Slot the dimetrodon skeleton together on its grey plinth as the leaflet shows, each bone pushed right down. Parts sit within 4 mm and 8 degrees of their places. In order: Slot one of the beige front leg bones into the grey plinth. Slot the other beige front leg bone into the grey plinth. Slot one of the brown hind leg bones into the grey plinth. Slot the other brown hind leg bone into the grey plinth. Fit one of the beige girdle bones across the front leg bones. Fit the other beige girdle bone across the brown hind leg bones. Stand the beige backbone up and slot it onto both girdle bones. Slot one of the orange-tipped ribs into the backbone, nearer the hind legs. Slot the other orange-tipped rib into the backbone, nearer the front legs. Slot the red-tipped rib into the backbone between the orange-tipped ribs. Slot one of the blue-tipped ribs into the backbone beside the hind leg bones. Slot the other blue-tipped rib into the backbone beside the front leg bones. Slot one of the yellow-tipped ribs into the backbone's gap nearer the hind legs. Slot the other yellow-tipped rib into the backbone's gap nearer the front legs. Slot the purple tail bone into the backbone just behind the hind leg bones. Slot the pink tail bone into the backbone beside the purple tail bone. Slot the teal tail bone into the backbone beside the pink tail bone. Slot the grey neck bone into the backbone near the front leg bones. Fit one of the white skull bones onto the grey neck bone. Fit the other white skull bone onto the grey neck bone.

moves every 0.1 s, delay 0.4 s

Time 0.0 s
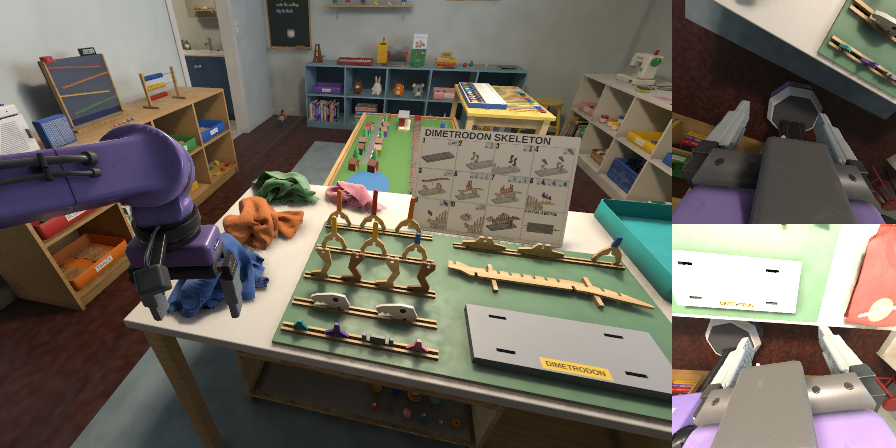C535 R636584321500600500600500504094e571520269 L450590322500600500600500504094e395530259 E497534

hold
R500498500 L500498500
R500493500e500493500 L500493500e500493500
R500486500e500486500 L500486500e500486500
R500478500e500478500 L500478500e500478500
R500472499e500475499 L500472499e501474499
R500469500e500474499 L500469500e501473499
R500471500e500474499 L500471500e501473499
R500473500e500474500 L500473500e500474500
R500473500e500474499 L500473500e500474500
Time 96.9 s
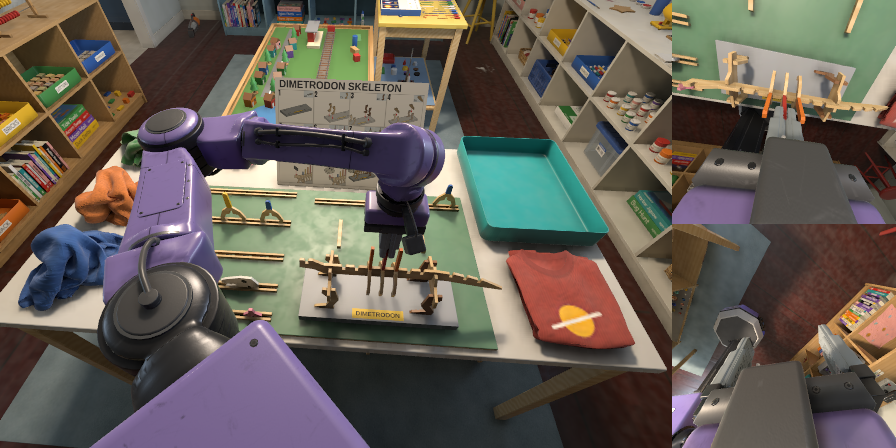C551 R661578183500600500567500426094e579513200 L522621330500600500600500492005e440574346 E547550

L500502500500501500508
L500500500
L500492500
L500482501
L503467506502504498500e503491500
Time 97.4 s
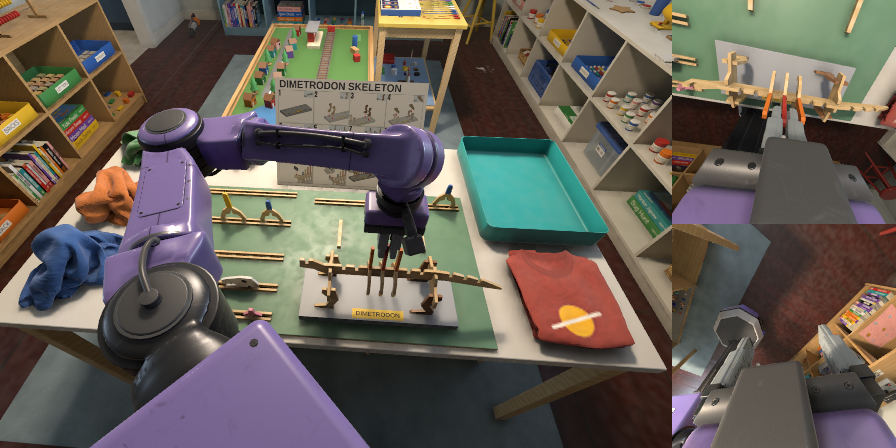C551 R661578183500600500567500426094e579513200 L522622330500600500600500491015e440574346 E547550

L507458512503508496500e504490500
L513459523505514494500e506494501
L518469532506518493500
L521482540507520493500
L523492543507521492500
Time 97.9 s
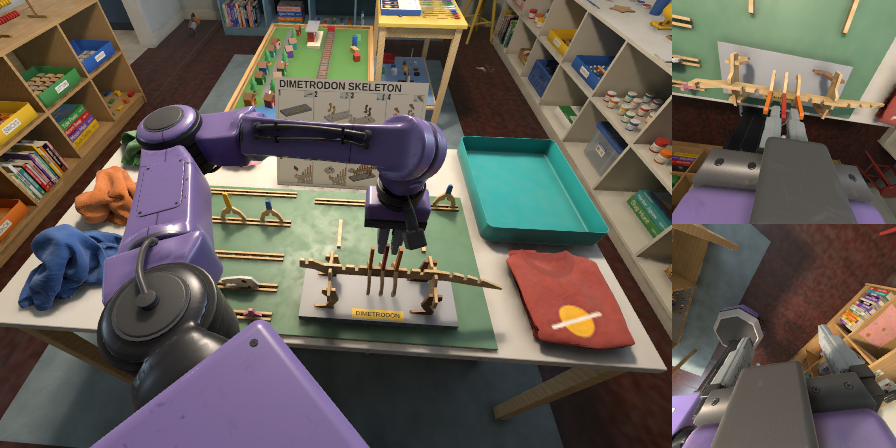C551 R661577183500600500567500426094e579513200 L522616330501600501599500490013e440572346 E547550

L525498544507521492500
L526502544508521492500e507512503
L527505543508520492500e509513503
Re500500500 L527508543508520491500e509515502
L527510542508521491500
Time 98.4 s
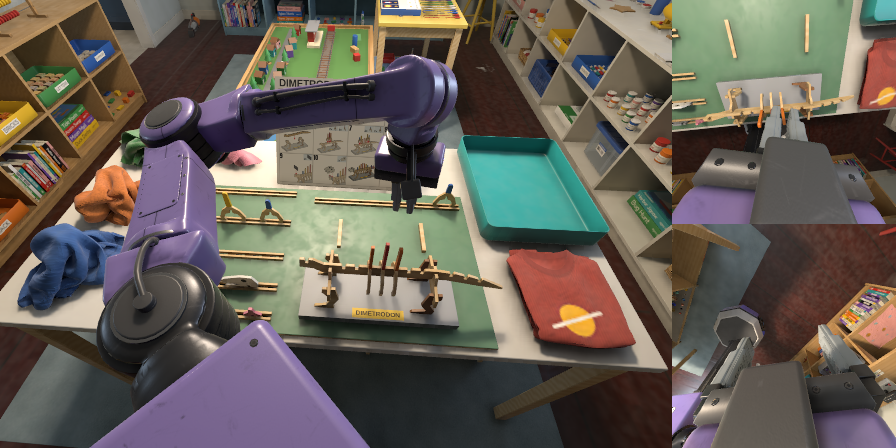C551 R661577183500600500567500426094e579513199 L530603344512599507593492464013e443571346 E547550

L528511541508521491500
L528513540508521491500
L529514539508521491500e513515501
L529516538508521491500e517517501
L529518536508521491522e518519500
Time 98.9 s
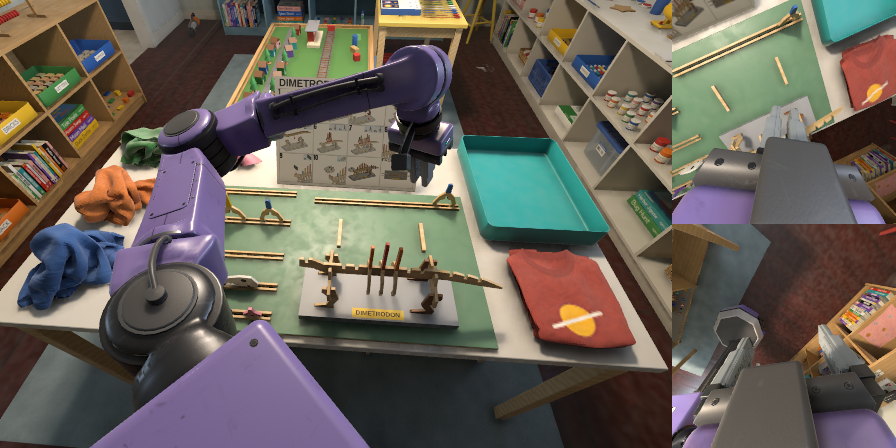C551 R661577183500600500567500426094e579513199 L542605362527596512576487436013e447576347 E547550

L529521534508520491500
L529523533508520491500
L530525531508521491500
L530527528508521491500
L529531525507521491500
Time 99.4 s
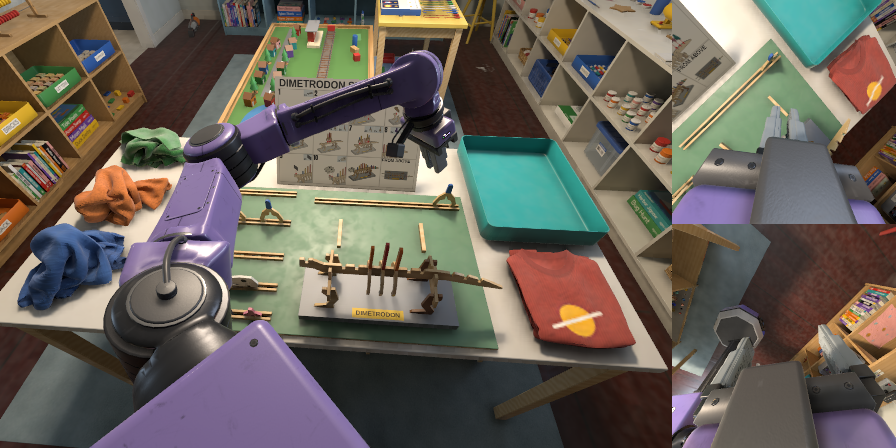C551 R661577183500600500567500426094e579513199 L554611379542590510549486414013e454582348 E547550

L528535521507520491500
L525541518507519491500
L523545515508518492500
L517548510506513494500
L511548505504508496500
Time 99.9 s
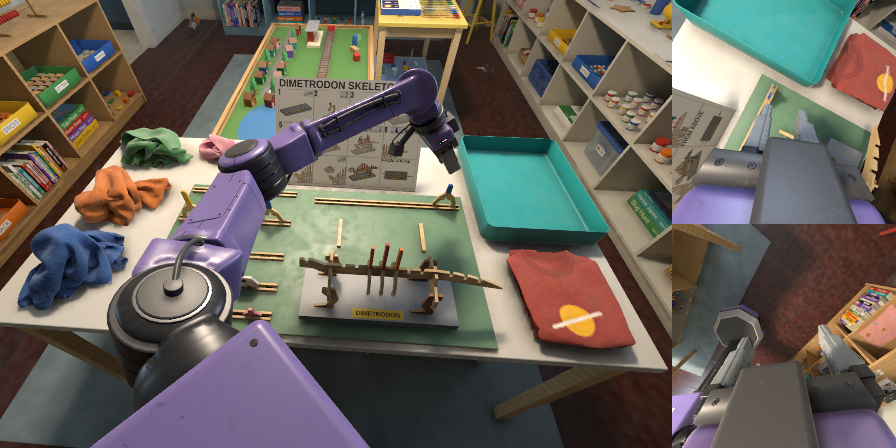C551 R661577183500600500567500426094e579513199 L567622392556583503518492402035e466588347 E547550

L506539502
L502527501
L500514501501500500500
L500506500
hold
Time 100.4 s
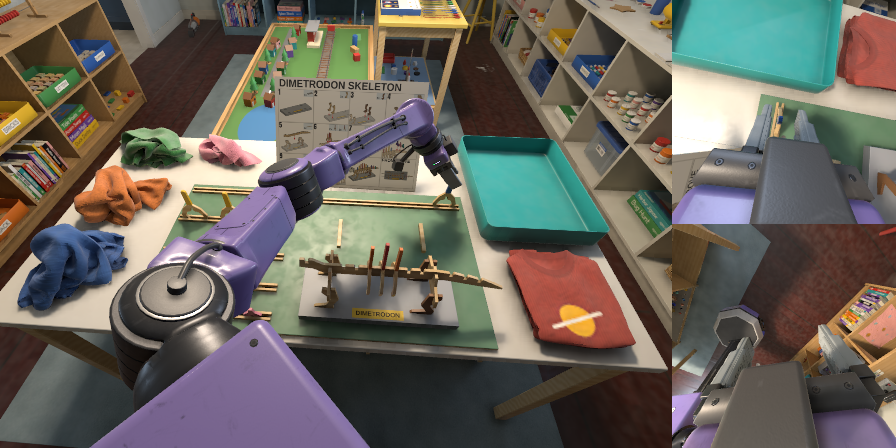C551 R661577183500600500567500426094e579513199 L576642398564577495493499400035e481595342 E547550

hold
hold
L499500500500500500465
hold
hold
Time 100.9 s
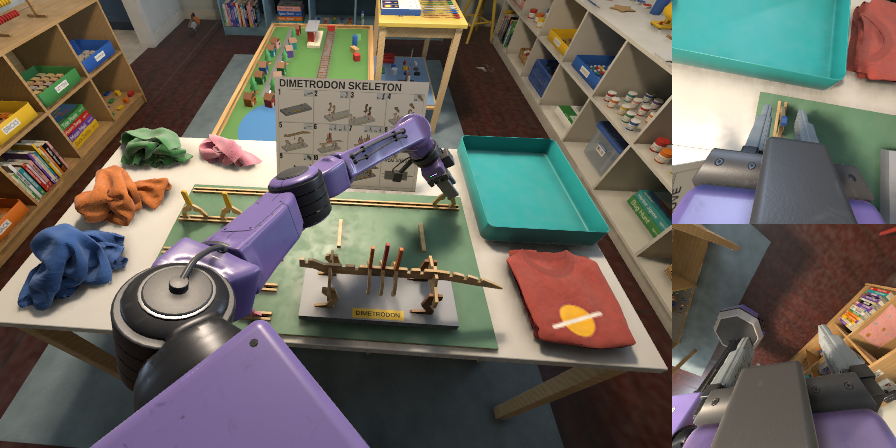C551 R661577183500600500567500426094e579513199 L577649398564577495492500400035e484596341 E547550

hold
L500498500
L500491500
L500482500500499500500
L497467496500495500500
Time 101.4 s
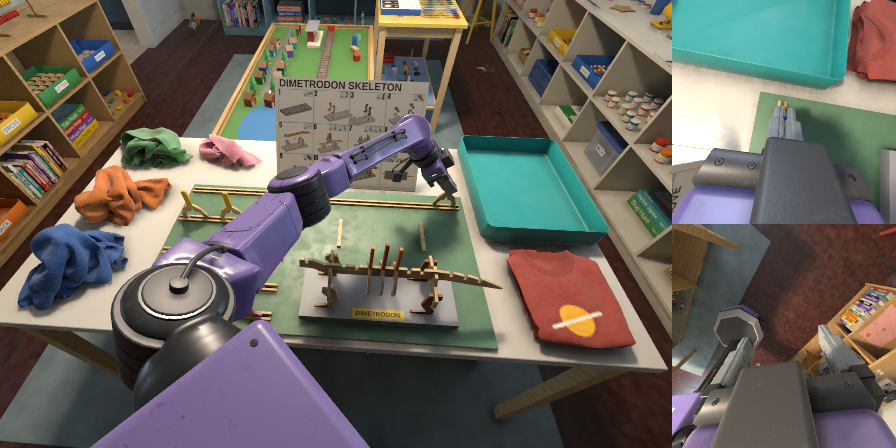C551 R661577183500600500567500426094e579513199 L577649398564577495492500400005e483597341 E547550

L493456490500490500500
L488453483500484500500
L484457477500480500500e448486510
L482462472499478500500e452486506
L481466470499477499500
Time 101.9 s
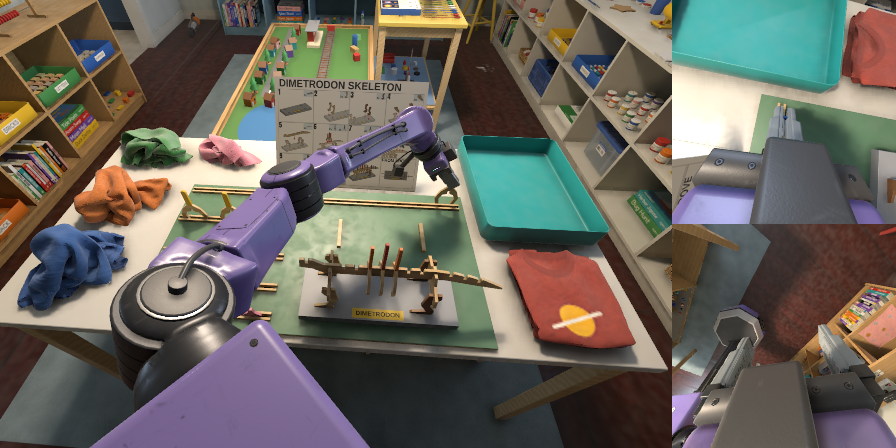C551 R661577183500600500567500426094e579513199 L576641398564577498496501400005e480595343 E547550

L480469468499477499500
L479471467500477500500
L478473466500476500500
L478475465500476500500e483490499
L478476464499476500500
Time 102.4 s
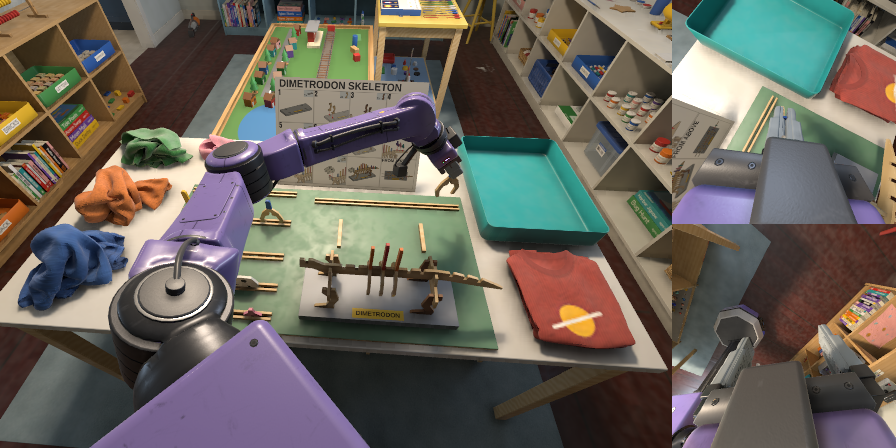C551 R661577183500600500567500426094e579513199 L569624387562576518527501404005e459589347 E547550

L478478463499476500500
L478479463500476500500
L478481461500476501500
L479484459500476501500
L479486457500476501500e520491503
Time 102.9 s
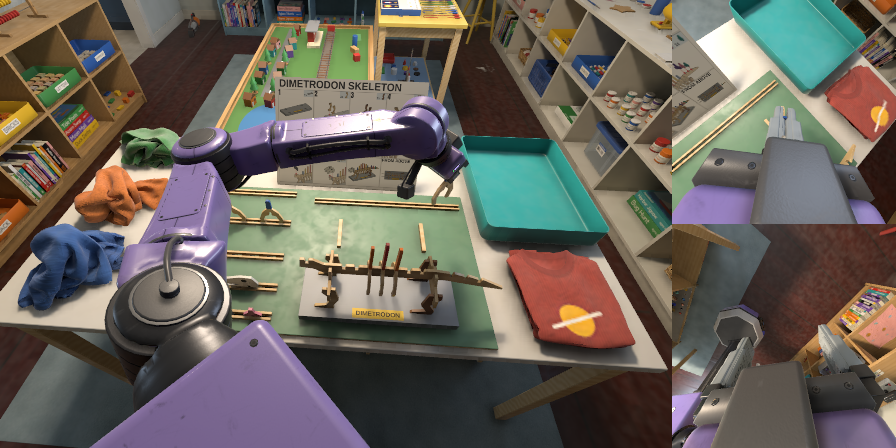C551 R661577183500600500567500426094e579513199 L559612372552576538559500419005e448583347 E547550

L480489456500476501500e524491504
L481493455500476501500
L483500455500476501500
L486507456500476501500
L489520460500476501500e542467497
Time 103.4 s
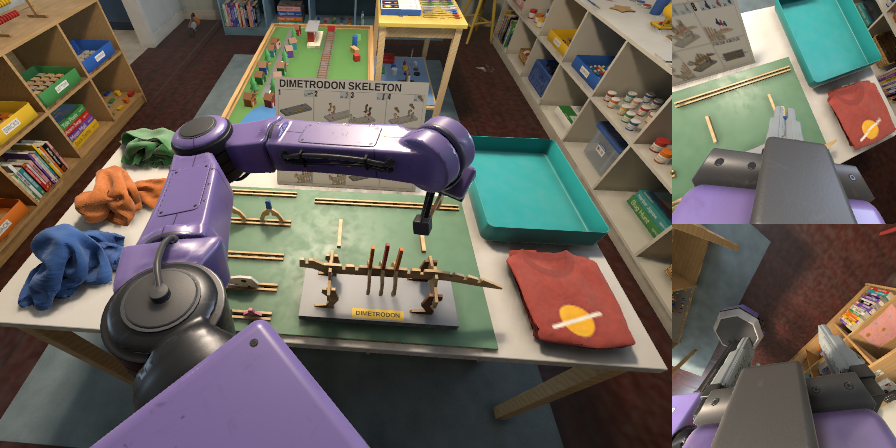C551 R661577183500600500567500426094e579513200 L550605354536576554584500445005e450578348 E547550

L492532465500478501500e542455492
L495542476500482501500e538449488
L496544487500488500500e532449483
L497536495500493500500e522463486
L498526499e514480491
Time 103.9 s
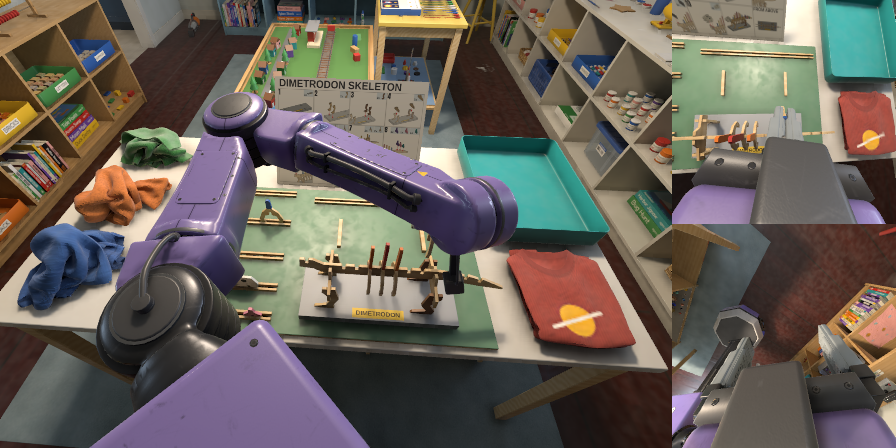C551 R661577183500600500567500426094e579513199 L543608335514577563598500478005e464569348 E547550

L499514500e507493496
hold
hold
hold
hold
